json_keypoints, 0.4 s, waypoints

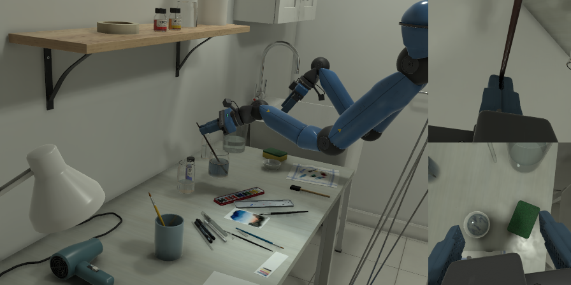R 594 -279 245, 52 16 -84, 30 -96 0, 94. L 784 87 202, 85 29 -43, -45 83 -34, 4. Camera -4 1603 716, 42 -85 -31, -89 -46 6
{"right": {"points": [531.6, -298.2, 345.6, 577.6, -224.1, 245.4, 611.4, -333.0, 245.2]}, "left": {"points": [681.2, 52.5, 253.4, 778.3, 97.3, 197.6, 789.2, 77.3, 205.8]}}

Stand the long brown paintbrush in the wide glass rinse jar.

{"right": {"points": [531.8, -298.2, 345.8, 577.7, -224.1, 245.6, 611.5, -332.9, 245.4]}, "left": {"points": [681.5, 52.4, 255.0, 779.1, 96.3, 199.5, 789.0, 78.0, 207.0]}}
